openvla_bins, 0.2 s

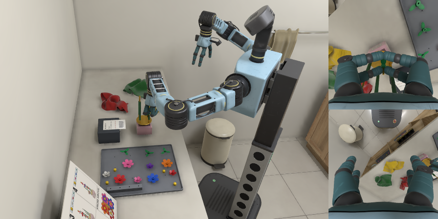R 206 -276 1520, -5 80 59, -53 48 -70, 112, tips 19 -66 131, 19 66 131, -19 66 131, -19 -66 131. L -62 29 1453, -5 80 60, -36 54 -76, 0, tips 19 6 108, 19 -6 108, -19 -8 108, -19 9 108. Base. Camera 1855, 6 -80 -59

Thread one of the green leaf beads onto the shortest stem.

128 128 128 128 128 128 255 128 128 128 128 128 128 128 128 128 128 128 128 128 132 130 128 128 128 0 128 128 128 128 128 128 128 128 128 128 128 128 128 128 128
